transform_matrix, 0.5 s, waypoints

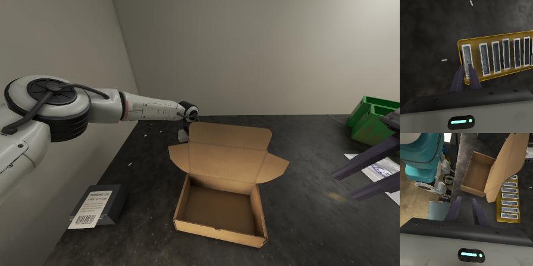R 312 -306 284, -1 50 -87, 100 1 0, 34. L 603 -15 74, 18 -22 -96, 4 -97 23, 15. Base. Head 0 37. Camera 157 0 531, 80 0 -60, 0 -100 0
right matrix: -0.010 1.000 -0.007 0.312 0.868 0.012 0.496 -0.306 0.497 -0.002 -0.868 0.284; gripper: 0.034
left matrix: 0.983 0.042 0.178 0.603 0.082 -0.971 -0.223 -0.015 0.164 0.234 -0.958 0.074; gripper: 0.015
base: 0.000 0.000 0.000
head: -0.001 0.640

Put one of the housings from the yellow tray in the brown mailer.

right matrix: -0.009 1.000 -0.008 0.313 0.868 0.012 0.497 -0.306 0.497 -0.002 -0.868 0.284
left matrix: 0.988 0.042 0.152 0.603 0.074 -0.974 -0.214 -0.017 0.139 0.222 -0.965 0.041; gripper: 0.000
head: 0.000 0.640
